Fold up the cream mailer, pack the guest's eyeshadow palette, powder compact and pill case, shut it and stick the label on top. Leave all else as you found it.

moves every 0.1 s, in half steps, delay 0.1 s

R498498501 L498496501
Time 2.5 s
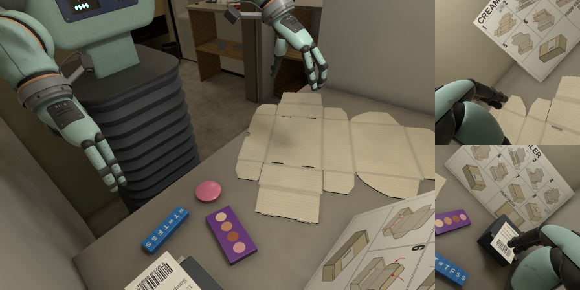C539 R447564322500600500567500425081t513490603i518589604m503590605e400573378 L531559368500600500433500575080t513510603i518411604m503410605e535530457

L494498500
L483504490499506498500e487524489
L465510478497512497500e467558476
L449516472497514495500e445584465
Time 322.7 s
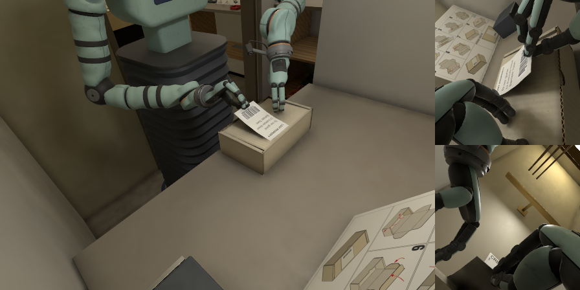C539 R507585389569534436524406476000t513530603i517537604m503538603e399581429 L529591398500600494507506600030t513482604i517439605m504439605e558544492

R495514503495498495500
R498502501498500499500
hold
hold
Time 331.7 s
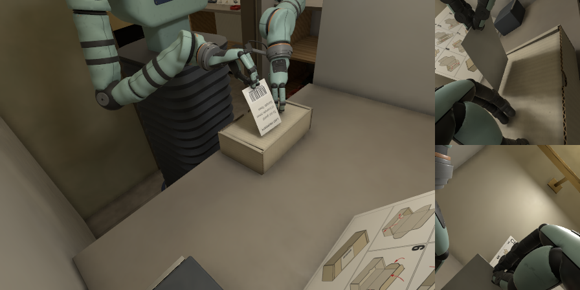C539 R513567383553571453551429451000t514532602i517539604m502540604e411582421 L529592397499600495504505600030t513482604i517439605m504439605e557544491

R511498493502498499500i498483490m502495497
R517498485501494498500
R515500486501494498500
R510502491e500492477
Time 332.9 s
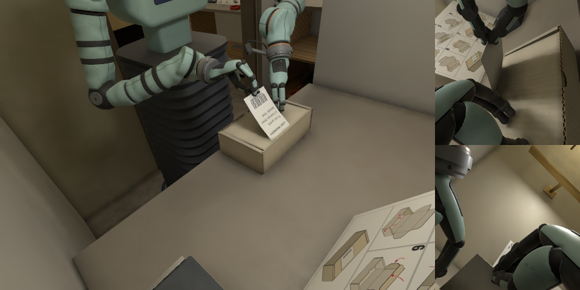C539 R513573385561562450545422458000t514532602i517539604m505540604e403582427 L529591397499600495504505600030t513482605i517439605m504439605e557544491

R487524514492500494500
R489524511495500495500
R490524511495500495500
R490524511e487498514
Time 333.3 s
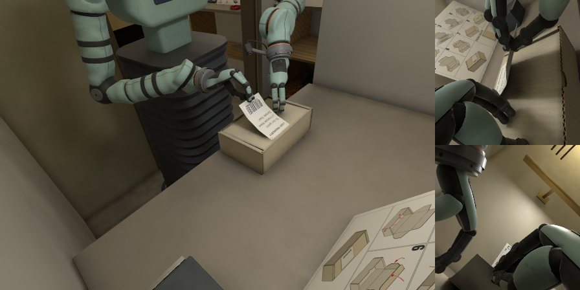C539 R510579387564556447541417462000t514532602i517539604m505540604e401582436 L529591397499600495504505600030t513482605i517439605m504439605e557544491

R492524508e487498497
R495524503502500501500e494498502 Lt501504500
R497522503
R499520502503500503500
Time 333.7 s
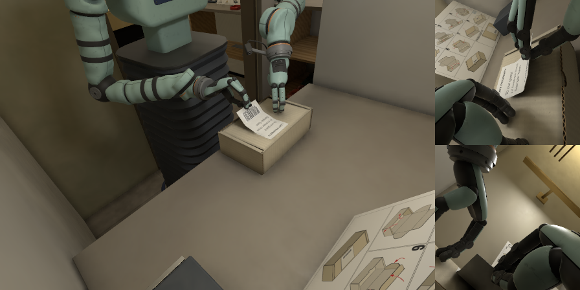C539 R509585389564556447541417462000t514532602i517539604m505540604e399582437 L529591397499600495504505600030t513482604i517439605m504439605e557544491

R499512502 Lt501504501
hold
hold
L501494502
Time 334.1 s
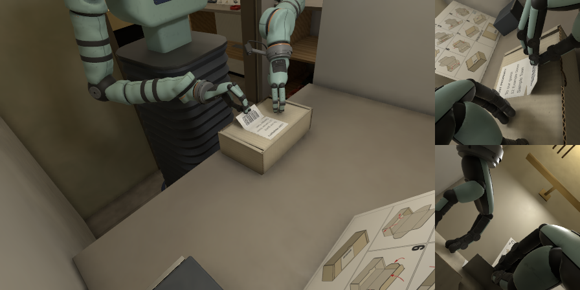C539 R508587389563557448542418461000t514533602i517539604m505540604e399582437 L529592397500600495504505600030t512482604i517439605m504439605e557544491

Rt502520491i498482489m499493497 L498480499
L490476480500506500500t500501500
L484484463500512500500t499498500
L481490453500514500500t499497499
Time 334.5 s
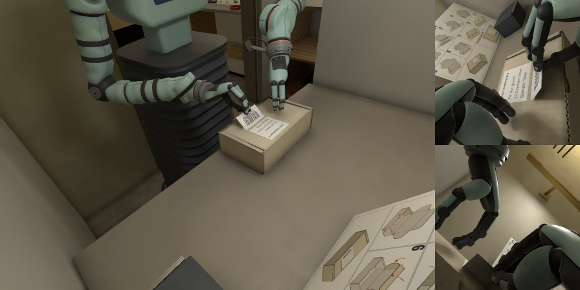C539 R508587389563557448542418461000t514532603i517539604m504539604e399582437 L528589394499600496508504600033t513485605i517439605m504439605e556542487

Rt503522490m500495497 L481494451502514499500
L484500465501510498500
L491508482499506498500t500499500
L496512493
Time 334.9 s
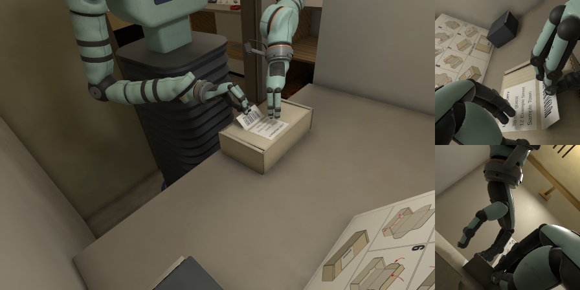C539 R508587389563557448542418461000t514532603i517539604m503540604e399582437 L524589385500600497516503599030t513482604i517439605m504439605e551539479

L498514501
L501514502
L501514502
hold
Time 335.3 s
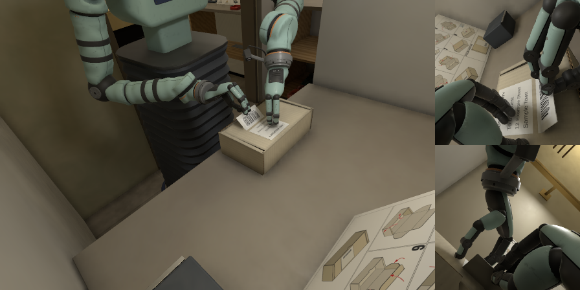C539 R508587389563557448542418461000t514532603i517539604m503540604e399582437 L524591384500600496517504598030t513482604i517439605m504440605e550541478

hold
Rt501512496i499490495m501498499
Rt500501500i500499500m500499500
R500498500t500499500i500501500m500501500
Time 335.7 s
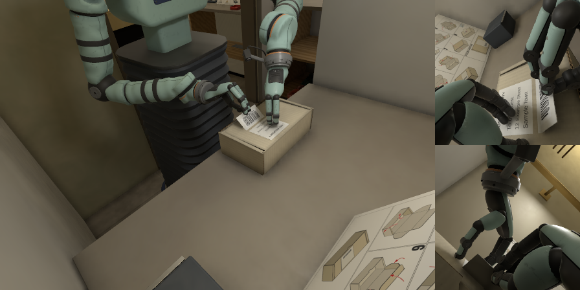C539 R508587389563557448542418461000t514532603i517539604m503540605e399582437 L524591384500600497517503598030t513482604i517439605m504439605e550541478

Rt500498500i500501500m499502500
Rt500498500i500502500m500503500
Rt500498500i500503500m500503500
Rt500492500i500510500m500510500
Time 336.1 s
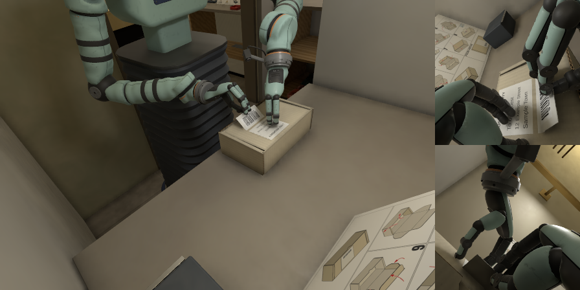C539 R508587389563557448542418461000t514529603i517541604m503542605e399582437 L524591384500600497517503598030t513482604i517439605m504439605e550541478

Rt499491501i500511501m500511500 Li501500500
Rt499490501 Lt500500501
Rt499492501i500505501m501505501
R500498500t499494501 Lm499499501
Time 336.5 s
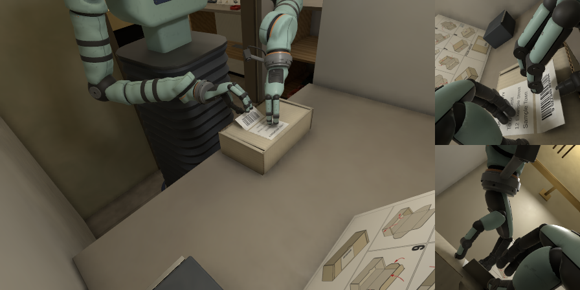C539 R508587389563557448542418461019t513521604i517552605m503553605e399582437 L524591384500600497517503598030t513482604i518439605m504439605e550541478

R497498503 Li499500500
R493496506t499499500i500501500
R492496508t499501500
R490494509 Lm500499501
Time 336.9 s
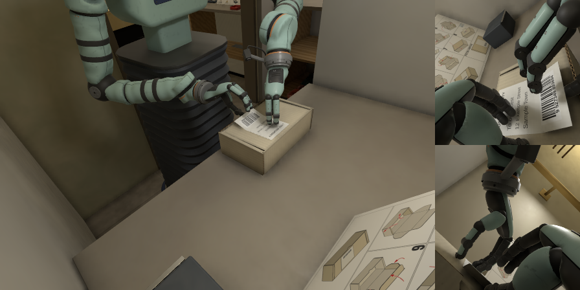C539 R508587389563557448542418461024t513517605i517553605m503554606e398581438 L524591384500600497517503598030t513482605i518439605m503440605e550540478

R492494508t500504500
R495498505t500506500
Rt500507500 Lm501499501
hold
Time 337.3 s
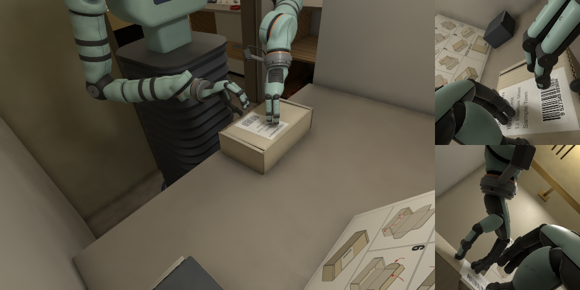C539 R506587391563557448542418461020t513521605i517553605m504554606e396581439 L524591384500600497517503598029t513482605i517439605m503439605e550540478

hold
hold
R488490507t500495500i500505500m500505500 L501496502t500500499
R474482511t500489500i500511500m500511500 L501482498502500499500
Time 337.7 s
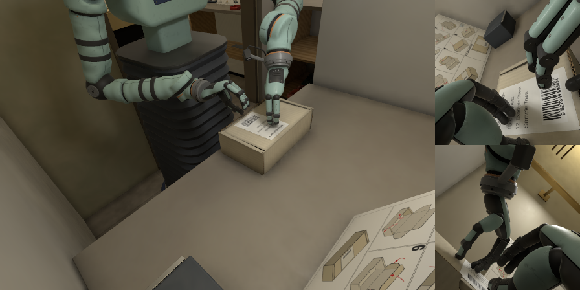C539 R506587391563557448542418461016t513525605i517554605m504554606e395581439 L524591384500600497517503598029t513482605i517439605m503439605e550540478

R468476503t500484500i500516500m500516500 L500476477514496498500
R461472488502502501500t500482500i500518500m500517500 L500484461526492497500m500501499
R456470466503504505500m500512500 L498498469518494497500
R456468452503504505500 L495508491506498498500
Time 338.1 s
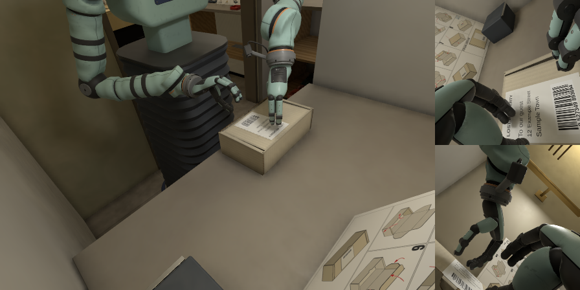C539 R498582390562559448543419460050t512508605i517571605m503571606e387578436 L524588379501600509514491599030t513482604i517439605m504439606e544534468

R459466447502504506500 L501512502
R459466449502504506500 L501514504
R457466449503504505500e462468442
R457466447504504507500e464464443
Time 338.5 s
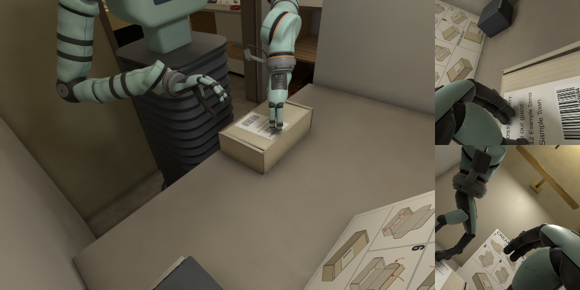C539 R488575378558563448545422457060t512503605i517575605m503575606e378571422 L524591378501600510513490599029t513482604i517440605m504440605e543535468

R458466445502506508500 L501492504
R461468448502506506500 L498480507i501500501
R476480471 L483480521
R491490496 L470488535
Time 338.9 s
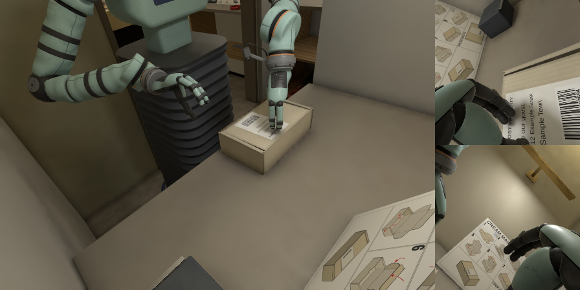C539 R479569366553567448548426453060t512503605i517575605m503575606e371563412 L523588379501599510513490599029t513482604i518439606m504439605e545534469

R499494504 L467496538
L473500532
R501498502500500500500 L484508519
L493514506
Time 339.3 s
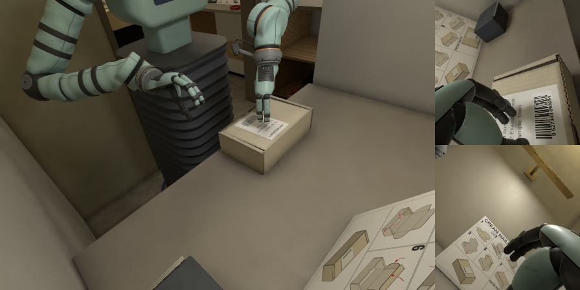C539 R479568366553567448547425453060t512503605i517575605m503575606e371563411 L517589386501600510513490599029t513482604i518440606m504439605e548537472

L498514501
L501512502
L501508504
L502504506t500500501i500498500
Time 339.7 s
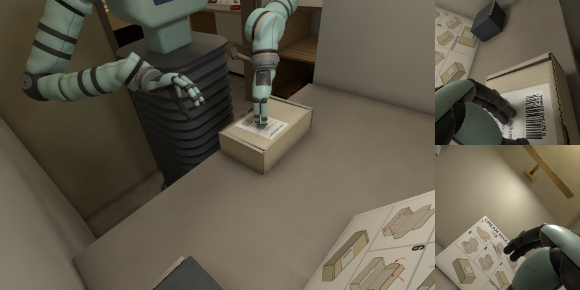C539 R479568366553567448547425453060t512503605i517575605m503575606e371563411 L517591385501600510513490599029t513482604i518441605m504440605e547538472

L502492506e503490497
L498480507
L484478519
L471486533
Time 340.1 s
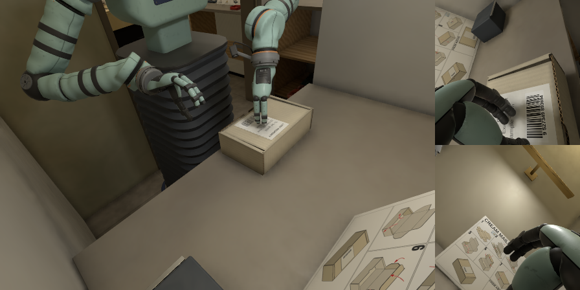C539 R479569365553567448547426453060t512503605i517575605m503575606e371563412 L516589386501599510513490599030t513482605i518439606m504440605e549536473

L468496534i500501500
L474502528
L486508516
L496514507
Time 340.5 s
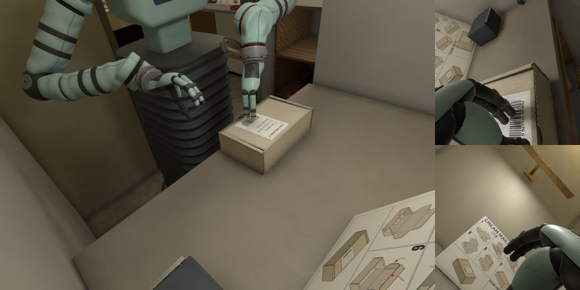C539 R479568366553567448547425453060t512503605i517575605m503575606e371563412 L510589392501599510513490599029t513482605i518440605m504440605e550538475

L501516502
L501514502
hold
hold
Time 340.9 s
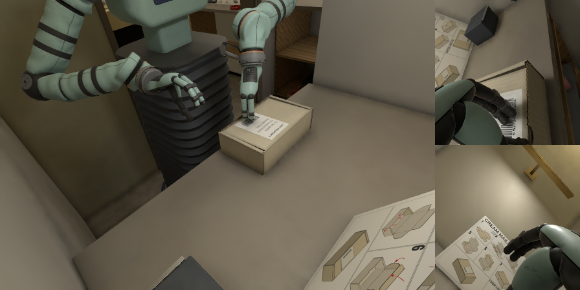C539 R479568366553567448547425453060t512503605i517575605m503575606e371563412 L510591392501600510513490599028t513482605i518441605m504440605e549539475

L501506504i500499500
Lm500499501
Li500498501
Li500498501m499498501
Li500497501
hold
R501496504 Lm500497501
hold
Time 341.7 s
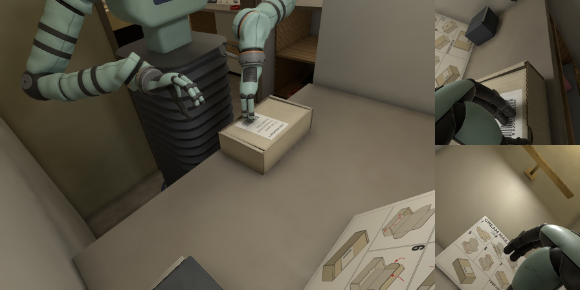C539 R479569366553567448547425453060t512503605i517575605m503575606e371563412 L510591392501600509513491599029t513482605i517441605m503440605e549539475

R501496504 Li500497500
Li500496500
hold
Li500496501m500497502
L501494504t500505500i500491501m500491502
L501474504t500511499i500483500m500484501
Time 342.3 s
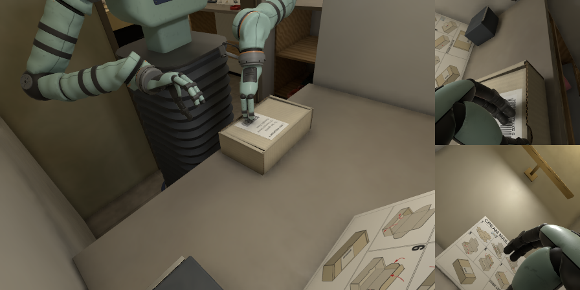C539 R479568366553567448547425453060t512503605i517575605m503575606e371563412 L510591393501600510513490599032t513482605i518437606m503438606e549539475

L504458507500498500500t500515499i500482499m501481500
L507452519500494500500i500491500m500490499
L512454538500488500500t500507500i500498500m500498499
L521458556498480499500i500503500
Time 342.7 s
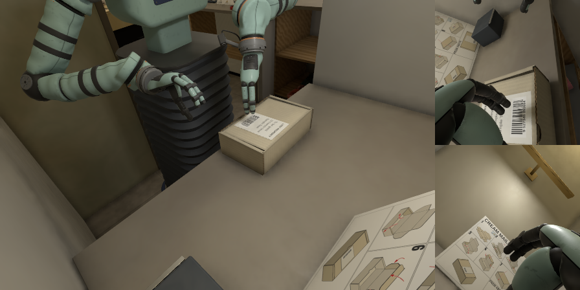C539 R479568366553567448547426453060t512503605i517575605m503575606e371563412 L512582396501600510508490599061t513496604i518422605m503422605e554535478

L526462567496476499500
L527464571498474501500
L529464569498474501500
L527464569498474501500
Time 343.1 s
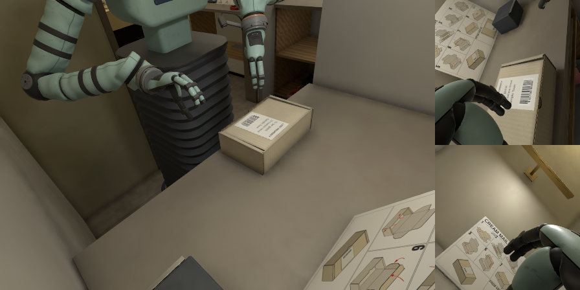C539 R479568366553567448547425453060t512503605i517575605m503575606e371563412 L518574411499600506489494599060t513497604i518425605m503424605e563532489

L527464569499474498500
L527464571499474498500
L527464571498474501500
L527464569498474501500
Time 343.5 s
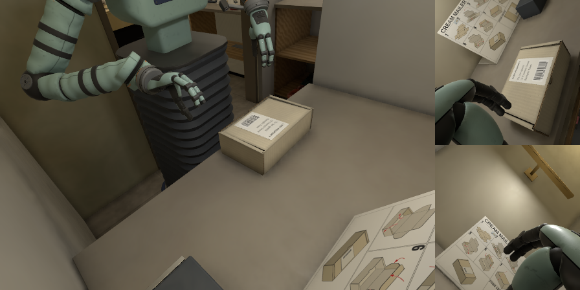C539 R479568366553567448547425453060t512503605i517575605m503575606e371563412 L524566426499600503469496595060t513497604i518425605m503424605e570527500

L521472554500480500500
L509486527500490500500
hold
hold
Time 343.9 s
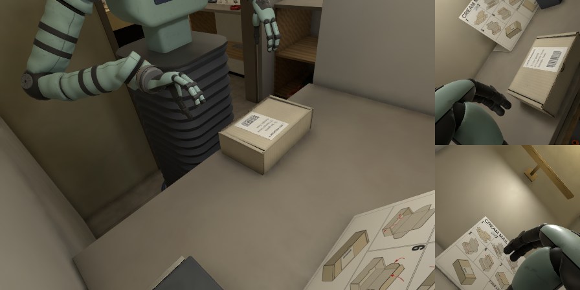C539 R479568366553567448548426453060t512503605i517575605m503575606e371563412 L526563433498600502460497592060t513497604i518425605m503424605e572523505

hold
hold
hold
hold
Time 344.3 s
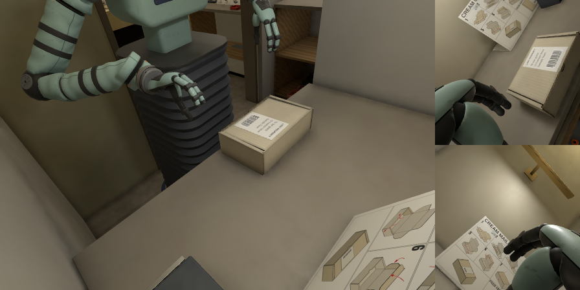C539 R479568366553567448547426453060t512503605i517575605m503575606e371563412 L526563433498600503461497592060t513497604i518425605m503424605e572523505

L501498502
L501498502
hold
hold
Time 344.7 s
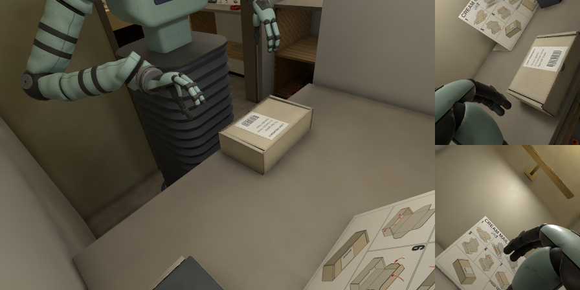C539 R479568366553567448547426453060t512503605i517575605m503575606e371563412 L527563433498600503461497592060t513497604i518425605m503424605e572523505

hold
